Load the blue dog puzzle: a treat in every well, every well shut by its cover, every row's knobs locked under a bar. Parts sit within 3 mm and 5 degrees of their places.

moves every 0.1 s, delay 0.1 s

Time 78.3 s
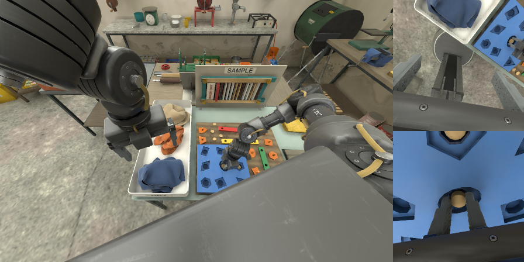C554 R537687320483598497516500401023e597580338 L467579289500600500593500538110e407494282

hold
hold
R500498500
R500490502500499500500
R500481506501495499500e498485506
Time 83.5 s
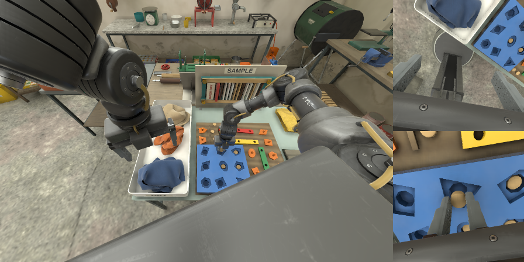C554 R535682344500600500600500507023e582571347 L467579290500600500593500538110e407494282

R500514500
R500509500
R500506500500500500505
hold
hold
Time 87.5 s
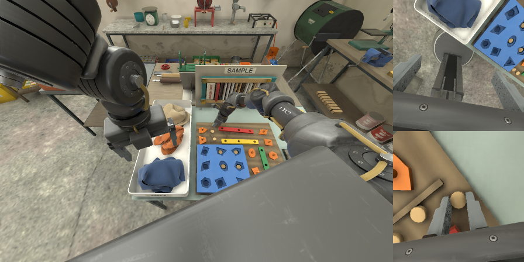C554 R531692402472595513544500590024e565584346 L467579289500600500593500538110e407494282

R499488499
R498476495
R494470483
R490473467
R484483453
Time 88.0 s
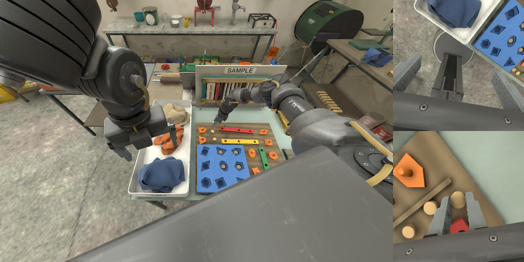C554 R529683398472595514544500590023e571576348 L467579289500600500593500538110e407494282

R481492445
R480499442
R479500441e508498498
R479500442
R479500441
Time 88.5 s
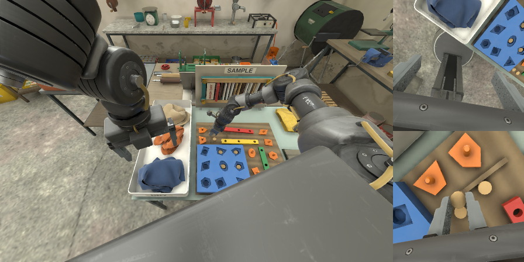C554 R521680375472595514544500590023e582571347 L467579290500600500593500538110e407494282

R480500442
R480500443
R484501455
R489502469
R495502484
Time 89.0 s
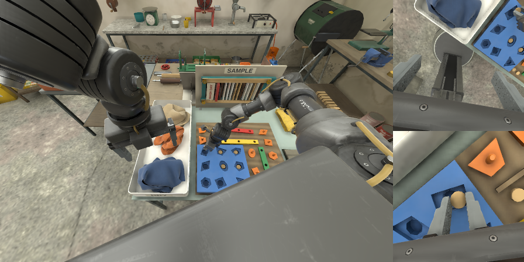C554 R511681346472595514544500590023e580574347 L467579290500600500593500538110e407494282

hold
hold
hold
R499506500500499500500
R499512499
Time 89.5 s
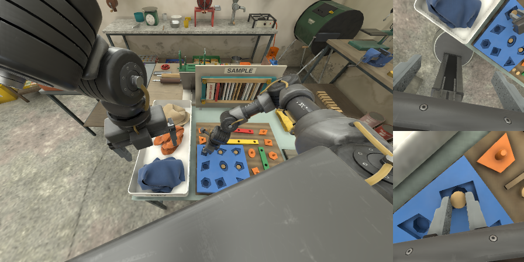C554 R510681344472595513544500590023e579576346 L467579289500600500593500538110e407494282

R499516499
R500514500
R500509500
R500506500500500500505
hold
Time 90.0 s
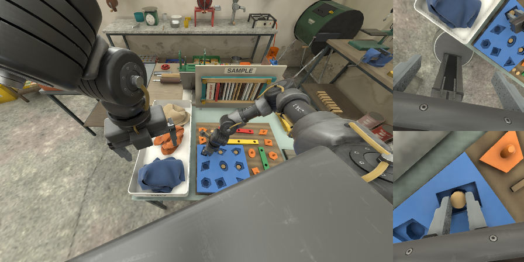C554 R510687343472595513543500590023e577580345 L467579289500600500593500538110e407494282

R500501500
hold
R501498501500500499500
R502489505500501498500e498488505
R504481513499502497500e498481507
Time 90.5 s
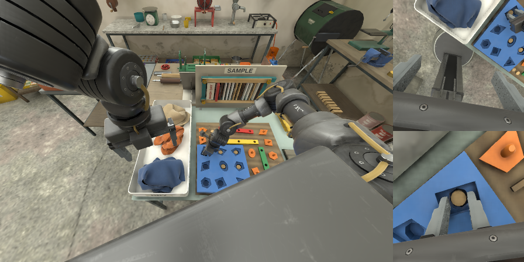C554 R510687344473595513543500590028e577580345 L467579290500600500593500538110e407494282

R510483529497504495500e496477508
R516489546495505492508e491479508
R521496557494506489500
R522499561493507488500
R522500562493508488500
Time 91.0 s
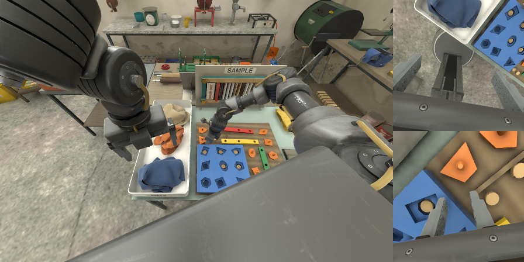C554 R516681360483598509548500587036e574571349 L467579290500600500593500538110e407494282

R521499559494508489500
R516499546495506491500
R512499533497504494500
R506500516
R503500506
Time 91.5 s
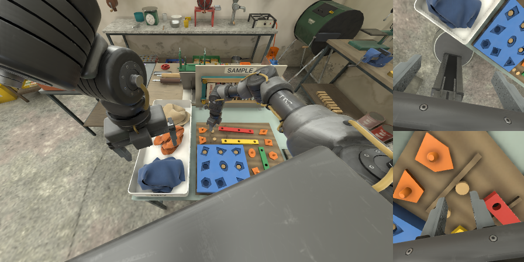C554 R525681385499600500558501581036e559571351 L467579289500600500593500538110e407494282

R501500500500500499500
hold
R500500500
hold
R500505500
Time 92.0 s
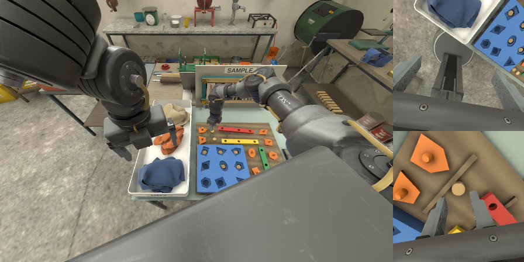C554 R526681386500600500558500581036e557571351 L467579290500600500593500538110e407494282

R500513500
R500520499
R500523500
R499520500
R500514500
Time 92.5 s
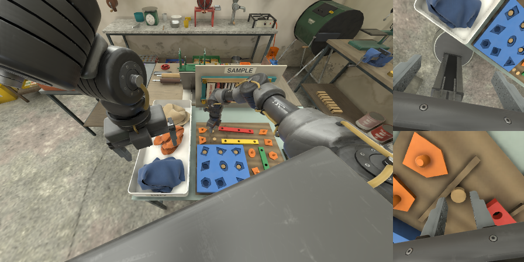C554 R526689386500600499558500581036e553577349 L467579290500600500593500538110e407494282

R500508500501500501485
R500503500
hold
hold
hold
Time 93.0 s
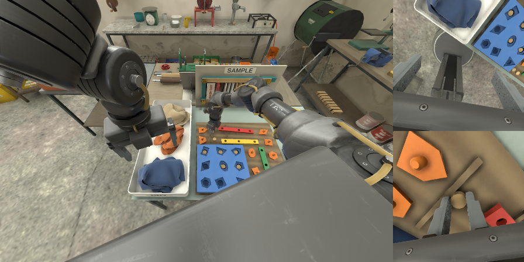C554 R525692386500600500558500581024e552580348 L467579290500600500593500538110e407494282

hold
R500493499
R500482498
R497473488500501500500
R493472472
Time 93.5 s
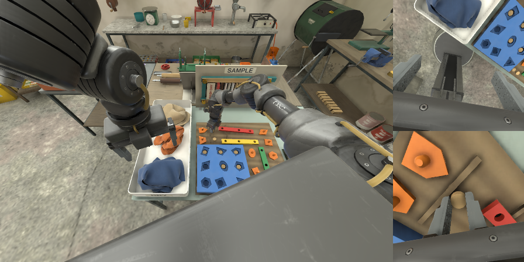C554 R525688386500600500558500581023e554577349 L467579289500600500593500538110e407494282

R490479454499501500500
R487489442500502500500
R485497435e509498500
R484500434499502500500
R485500434499502500500
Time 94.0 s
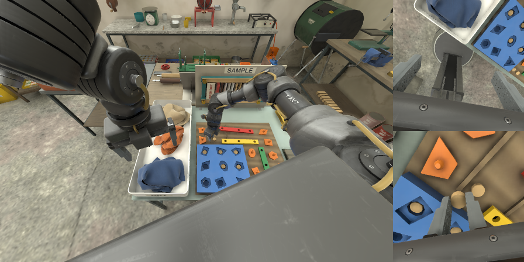C554 R520681364500600501561499580023e564570351 L467579290500600500593500538110e407494282

R485500433499503500500
R485500433
R484501434499502500500
R486501442500502500500
R490500457e478511497
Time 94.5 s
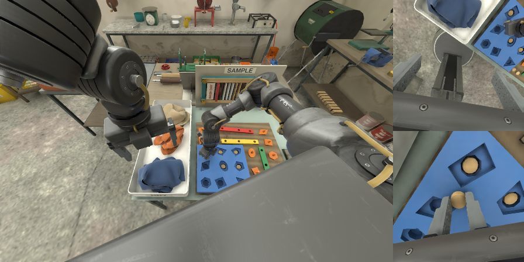C554 R512681329500600500564500577023e560576350 L467579290500600500593500538110e407494282

R494500474e484505498
R498500489
hold
R501500500499500500500
hold
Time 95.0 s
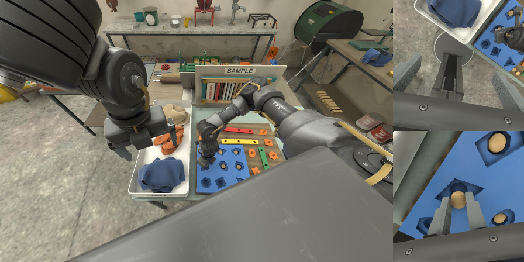C554 R510681320500600501564500577023e554579349 L467579289500600500593500538110e407494282

hold
R499508501
R499515501
R500518500500501499500
R500514500
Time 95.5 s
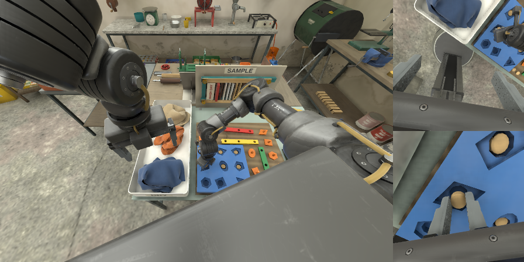C554 R510685320500600500564500576023e554581348 L467579290500600500593500538110e407494282

R500510500
R500506500500500500505
hold
hold
hold
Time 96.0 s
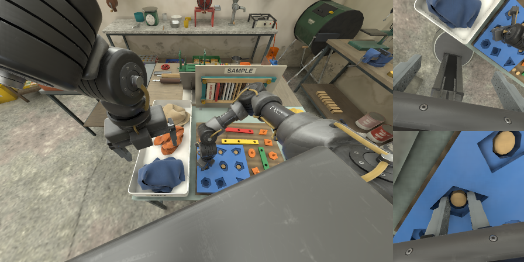C554 R510688320501600500565500576028e553584347 L467579290500600500593500538110e407494282

R500498500
R500489500
R501480503500498500500
R506480516500494500500
R512488531500489500508
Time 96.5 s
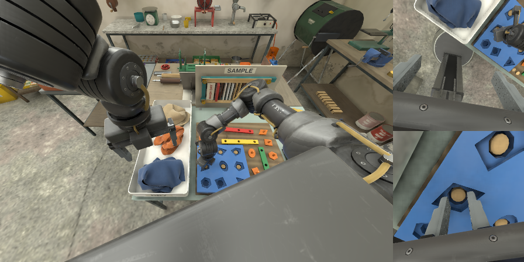C554 R510684321500600500564500577028e554581348 L467579290500600500593500538110e407494282

R518495547500484500500
R521499557500481500500
R523500562500479500500e522480504
R523500563500478500500e517482503
R522499563500477500500e516491500
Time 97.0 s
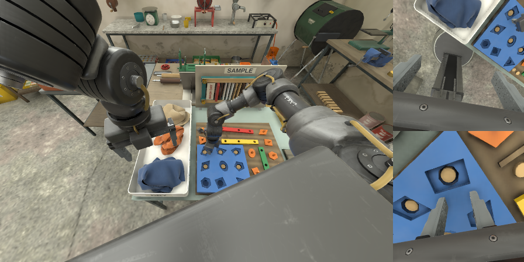C554 R518682342501600500543500591036e564572350 L467579289500600500593500538110e407494282

R522499560500479500500e512496499
R518500547500483500500
R513500533501488500500
R506499517
R501499506500498500500
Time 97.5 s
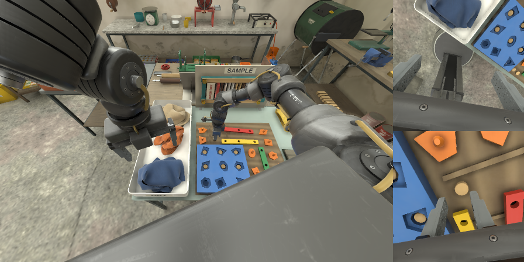C554 R528682369500600500511500599036e568569350 L467579289500600500593500538110e407494282

hold
hold
hold
hold
R501509499
R500517499
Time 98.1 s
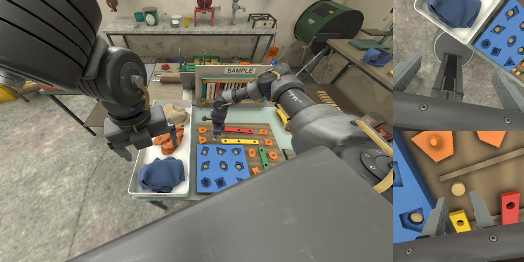C554 R528681370500600500511500599036e568569350 L467579289500600500593500538110e407494282

R500523499501499500500
R499523500
R500518500
R500511500500500500485
hold
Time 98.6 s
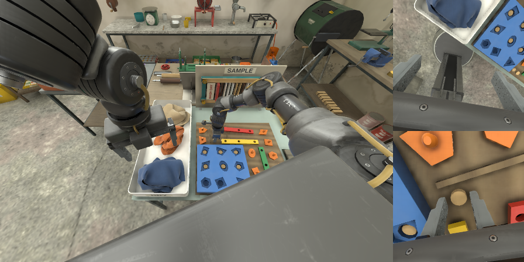C554 R528691369500600500510500600036e565576349 L467579289500600500593500538110e407494282

R500502499
hold
R500498500
R500488500
R500477498500501500500
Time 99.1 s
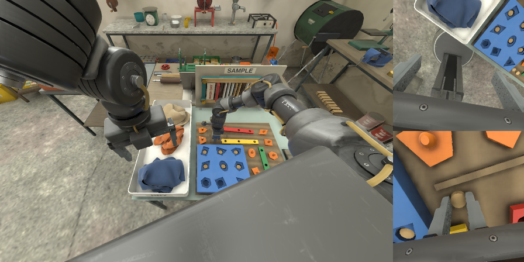C554 R528692369500600500510500600023e564577349 L467579290500600500593500538110e407494282

R500471487500502501500
R501474473500504500500
R501484456500506500500
R501493444500507500500
R502499437499508500500
